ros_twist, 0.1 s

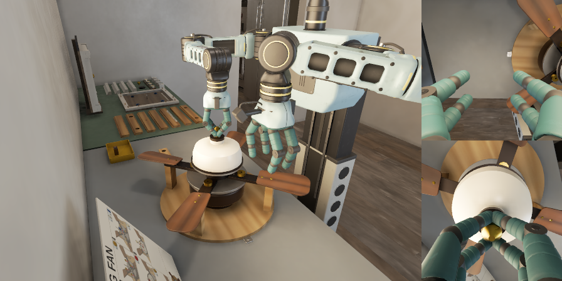R 388 -18 264, 0 0 -100, -89 46 0, 0, tips 19 -4 130, 19 6 130, -19 6 130, -19 -4 129. L 413 281 330, 0 0 -100, -1 -100 0, 54, tips 18 35 131, 19 -36 131, -19 -35 131, -19 35 131. Base. Camera 744 684 631, -38 -80 -46, -90 43 -1

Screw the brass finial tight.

right_twist: {linear: {x: 0.000, y: 0.000, z: 0.000}, angular: {x: 0.00, y: -0.01, z: -2.03}}
right_gripper: {position: 0.000}
right_thumb: {thumb_x: 0.000, thumb_y: 0.000, thumb_z: 0.000}
right_index: {index_x: 0.000, index_y: 0.000, index_z: 0.000}
right_middle: {middle_x: 0.000, middle_y: 0.000, middle_z: 0.000}
right_ring: {ring_x: 0.000, ring_y: 0.000, ring_z: 0.000}
left_twist: {linear: {x: 0.000, y: 0.000, z: 0.000}, angular: {x: 0.00, y: 0.00, z: 0.00}}
left_gripper: {position: 0.055}
left_thumb: {thumb_x: 0.000, thumb_y: 0.000, thumb_z: 0.000}
left_index: {index_x: 0.000, index_y: 0.000, index_z: 0.000}
left_middle: {middle_x: 0.000, middle_y: 0.000, middle_z: 0.000}
left_ring: {ring_x: 0.000, ring_y: 0.000, ring_z: 0.000}
cmd_vel: {linear: {x: 0.000, y: 0.000}, angular: {z: 0.00}}
